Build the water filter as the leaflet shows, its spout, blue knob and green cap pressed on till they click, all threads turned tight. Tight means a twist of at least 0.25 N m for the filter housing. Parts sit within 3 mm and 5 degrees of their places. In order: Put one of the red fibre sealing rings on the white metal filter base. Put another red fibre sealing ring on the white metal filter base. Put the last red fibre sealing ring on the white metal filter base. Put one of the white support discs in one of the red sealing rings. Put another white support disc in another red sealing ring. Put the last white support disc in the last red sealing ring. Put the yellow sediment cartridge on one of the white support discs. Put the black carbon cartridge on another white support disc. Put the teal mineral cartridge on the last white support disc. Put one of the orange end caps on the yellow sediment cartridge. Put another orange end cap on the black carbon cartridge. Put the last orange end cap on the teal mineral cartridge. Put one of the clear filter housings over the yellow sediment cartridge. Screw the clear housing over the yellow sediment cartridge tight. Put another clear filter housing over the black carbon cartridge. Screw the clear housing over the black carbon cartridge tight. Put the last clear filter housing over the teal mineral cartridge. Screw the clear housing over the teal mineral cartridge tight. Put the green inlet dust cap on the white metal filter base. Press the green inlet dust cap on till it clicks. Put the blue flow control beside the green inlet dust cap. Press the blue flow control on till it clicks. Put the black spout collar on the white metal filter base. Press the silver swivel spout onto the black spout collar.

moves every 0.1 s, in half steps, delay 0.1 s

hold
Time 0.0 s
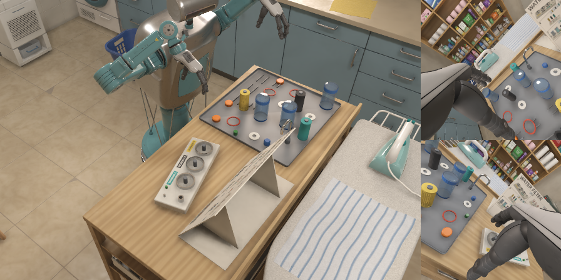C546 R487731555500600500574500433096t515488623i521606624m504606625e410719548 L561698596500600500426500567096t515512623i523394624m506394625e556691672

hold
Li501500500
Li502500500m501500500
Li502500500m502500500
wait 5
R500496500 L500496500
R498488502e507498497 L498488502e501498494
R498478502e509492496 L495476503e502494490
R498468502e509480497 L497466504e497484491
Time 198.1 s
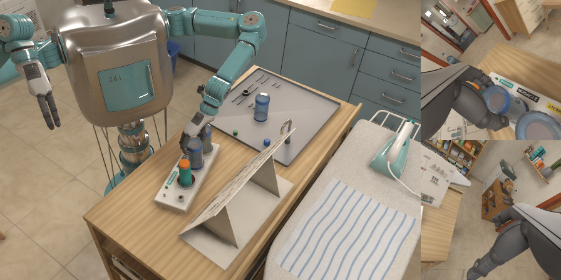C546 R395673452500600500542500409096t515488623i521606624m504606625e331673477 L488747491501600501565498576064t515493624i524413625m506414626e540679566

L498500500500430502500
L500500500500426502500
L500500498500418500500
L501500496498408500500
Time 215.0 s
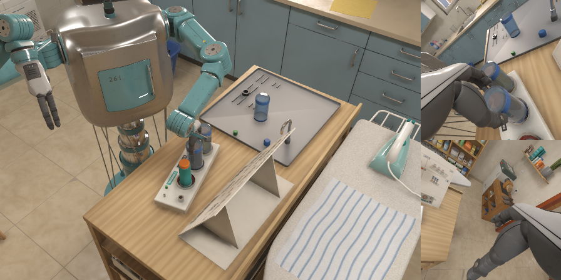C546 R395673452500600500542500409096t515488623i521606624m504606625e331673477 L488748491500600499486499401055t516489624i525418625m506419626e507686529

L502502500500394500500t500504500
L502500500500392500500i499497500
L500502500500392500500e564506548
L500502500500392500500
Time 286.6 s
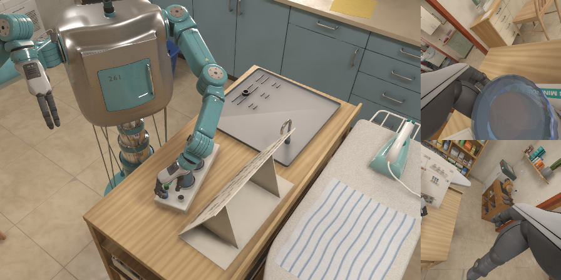C546 R395673453500600500542500409096t515488623i521606624m504606625e331673477 L468767455499600499592501539030t515477624i524433624m507430625e503710531

Li500496502
Li501494502
Li501493503
Li501492503
L506514503t500505500i501485503m500495500e504496501
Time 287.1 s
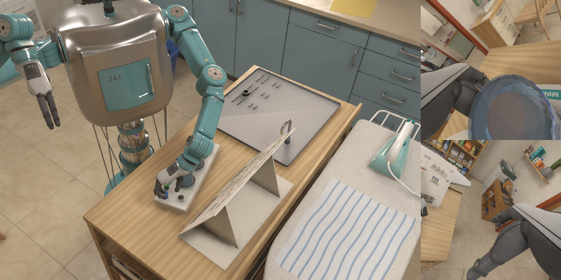C546 R395673453500600500542500409096t515488623i521606624m504606625e331673477 L468768455498600498592503539030t515477624i523434624m507430625e503711531

L502486502500502498500t500507500i501481502m500493500e512484500
L498450502498506500500t500506500i501481501
L497416504498510500500i500492500
L505402515498512498500i500504499
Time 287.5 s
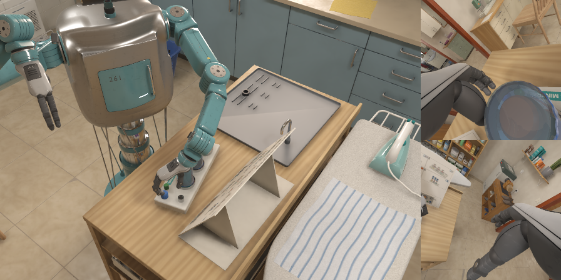C546 R396673452500600500542500409096t515488623i521606624m504606625e331673477 L468761455498600498593503536048t515483624i524416626m507423626e506708531

L513396527500514498500i500507500
L523402541500514500500i500506500
L530412556502516500500i500503500e555458532
L538428572502516500500
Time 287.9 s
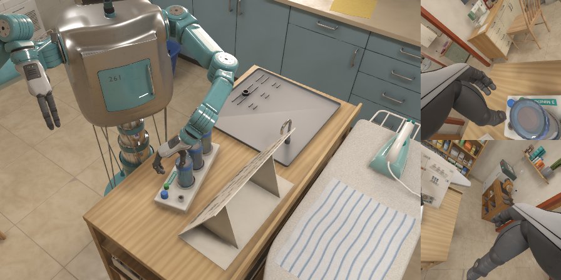C546 R396673452500600500542500409096t515488623i521606624m504606625e331673477 L471740462499600497596502527046t515484624i524422626m507423626e513699534

L544444585502514500500
L548464594502514500500
L549482598500516500500
L551496601502516500500
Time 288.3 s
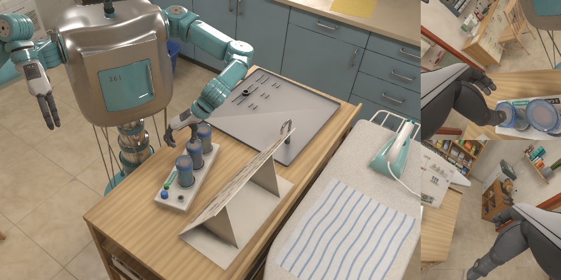C546 R396673452500600500542500409096t515488623i521606624m504606625e331673477 L481729480499600498599501516046t515484624i524423626m507423626e527695545

L551506601502516500500e552502581
L551514599502516500500
L551522599502516500500
L551528599502514500500
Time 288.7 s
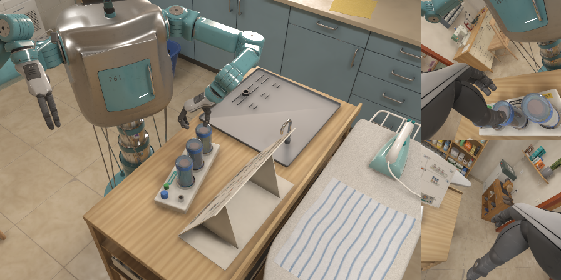C546 R395673452500600500542500409096t515488623i521606624m504606625e331673477 L491731501499600498600501505046t515484624i524423626m507423626e538695563

L549530598502514500500
L550534596502516500500
L548536594502516500500
L548538594502516498500
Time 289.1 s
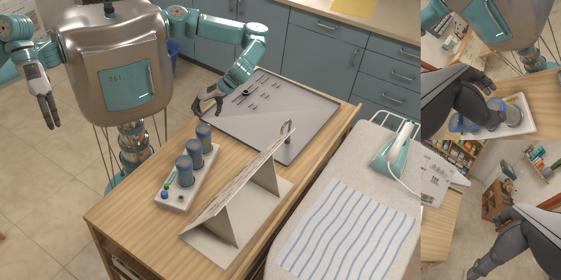C546 R396673452500600500542500409096t515488623i521606624m504606625e331673477 L502737522499600498600501494046t515484624i524423626m507423626e544698582

L548538594502514498500
L548538594502514500500
L548538594500516500500
L548536594500516498500
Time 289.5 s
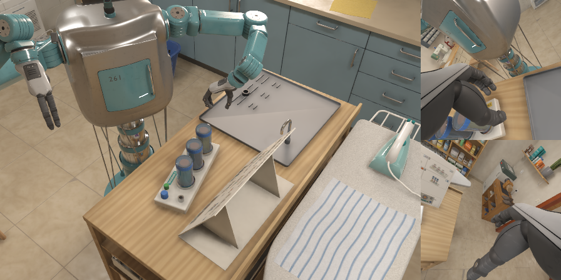C546 R396673452500600500542500409096t515488623i521606624m504606625e331673477 L512745541499600498599501484046t515484624i524423626m507423626e545696601

L548536594502514498500
L548538594502514500500
L550538594500516500500
L550538594500516498500
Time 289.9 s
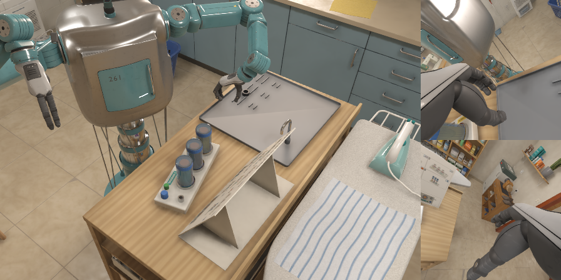C546 R395673452500600500542500409096t515488623i521606624m504606625e331673477 L522753561499600498596501473046t515484624i524423626m507423626e543691618

L548538594502516498500
L548538594502514498500e480478545
L548536592500514498500
L548536592500516500500
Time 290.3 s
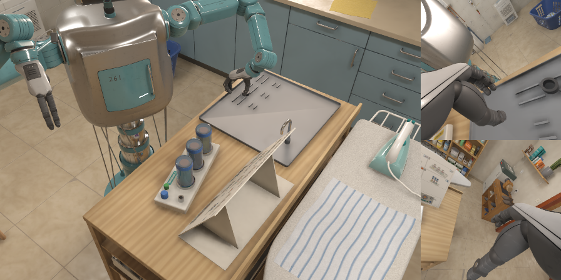C546 R395673452500600500542500409096t515488623i521606624m504606625e331673477 L532761581500600499593500463046t515484624i524423626m507423626e538685629

L548538594502516500500
L540538580502514498500
L528540558500510498500
L517532531500506498500
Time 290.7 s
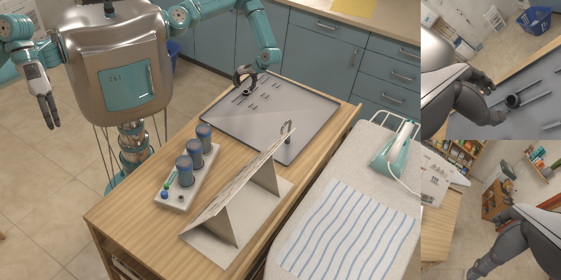C546 R396673452500600500542500409096t515488623i521606624m504606625e331673477 L541769599500600499588500453046t515484624i524423626m507423626e535681635

L508516512
hold
hold
hold
L498514500
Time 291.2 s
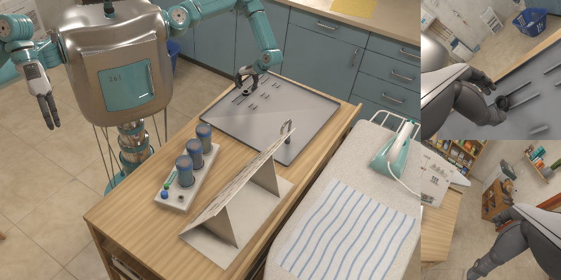C546 R395673452500600500542500409096t515488623i521606624m504606625e331673477 L543772602500600500588500452046t515484624i524423626m507423626e535681634

L498530500
L498532500
L500524500
L500514500
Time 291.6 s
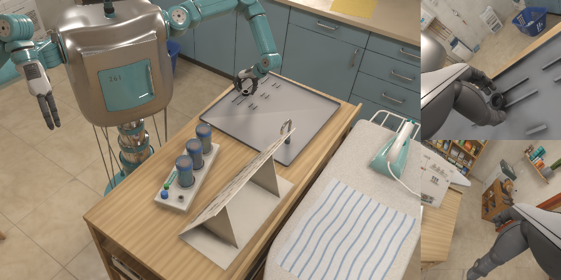C546 R396673452500600500542500409096t515488623i521606624m504606625e331673477 L543777602500600500588500452046t515484624i524423626m507423626e536683633

hold
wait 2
Lt500495500i500507500m500506500
Lt500489500i500512500m500512500
Lt500488500i500513500m500513500
